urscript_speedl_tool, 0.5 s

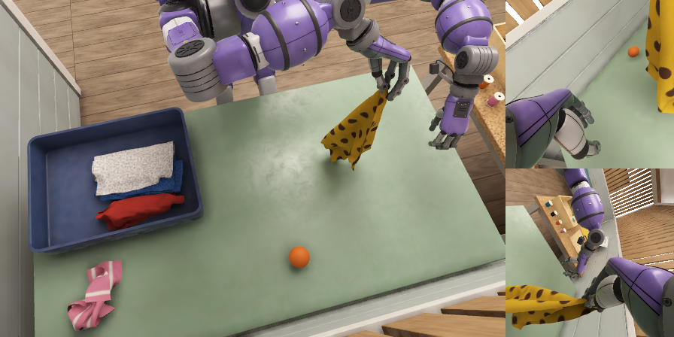R 301 639 441, 17 82 -55, 97 -5 23, 0, tips 11 45 124, 21 48 125, 2 50 127, -12 47 122. L 517 848 439, 3 100 2, 11 -2 99, 32, tips 15 -24 124, 21 -70 125, 4 -71 125, -13 -71 122. Base. Camera 1040, 1 93 37, 100 -1 0

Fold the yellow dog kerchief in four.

speedl(in_tool([0.000, 0.000, 0.000, 0.00, 0.00, 0.00]), a=5) # right
rq_move(255) # right
set_thumb([0.000, 0.000, 0.000]) # right
set_index([0.000, 0.000, 0.000]) # right
set_middle([0.000, 0.000, 0.000]) # right
set_ring([0.000, 0.000, 0.000]) # right
speedl(in_tool([0.000, 0.000, 0.000, 0.00, 0.00, 0.00]), a=5) # left
rq_move(170) # left
set_thumb([0.000, 0.000, 0.000]) # left
set_index([0.000, 0.000, 0.000]) # left
set_middle([0.000, 0.000, 0.000]) # left
set_ring([0.000, 0.000, 0.000]) # left
set_base([0.000, 0.000, 0.000])
